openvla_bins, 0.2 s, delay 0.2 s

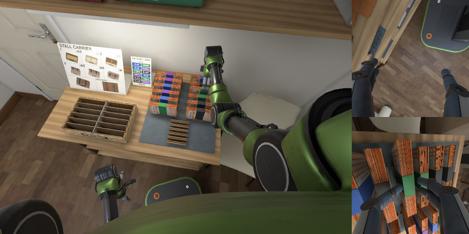R 180 -183 957, -6 77 63, -14 62 -77, 30, tips 0 -24 146, 12 23 146, -12 23 147. L -278 375 839, -6 32 95, 35 90 -28, 126, tips 0 75 145, 12 -74 147, -12 -74 147. Base. Head -15 62. Camera 904, 0 -46 -89

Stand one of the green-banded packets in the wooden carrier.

128 129 129 150 131 126 61 128 128 128 128 128 128 128 128 128 128 128 128 128 128 128 255 128 128 128 128 128 128 128 128 128 128 128 128 128 128
